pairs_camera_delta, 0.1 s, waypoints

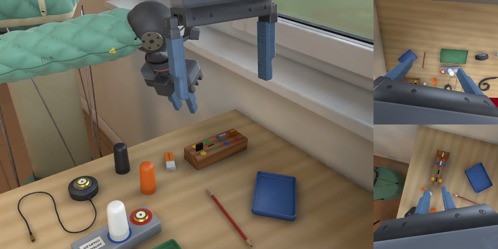R -4 -42 765, 28 61 74, 86 18 -48, 29. L 49 -58 445, 10 92 39, -91 24 -33, 110. Camera 546, 0 -85 -53

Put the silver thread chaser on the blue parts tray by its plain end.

R: position x=+40 y=+9 z=+40 rotation rx=+5.7 ry=+11.7 rz=+5.0 | L: position x=+1 y=+0 z=+0 rotation rx=+0.8 ry=-0.1 rz=+0.1
